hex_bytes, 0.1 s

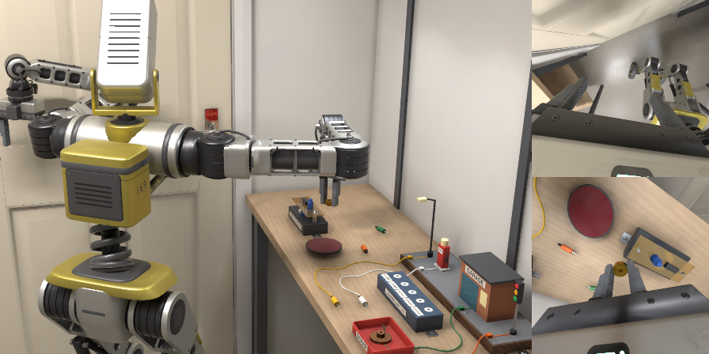R 177 744 1889, 0 100 0, -82 0 57, 24. L -643 601 1932, 0 100 0, 95 0 -32, 110. Base. Camera 846, 0 34 94, 100 -1 0

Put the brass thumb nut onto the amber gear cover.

80F8547FD8027FF71CFFF800800800800800800000800800800
